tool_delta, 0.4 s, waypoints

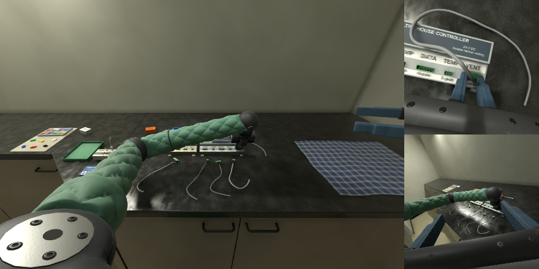R 364 159 343, -75 18 64, 66 2 75, 110. L 194 498 724, 0 91 41, 100 1 0, 19. Camera 541, 0 50 86, 100 0 0

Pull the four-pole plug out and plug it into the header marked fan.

R501498499500500500500 L504500489500501500481
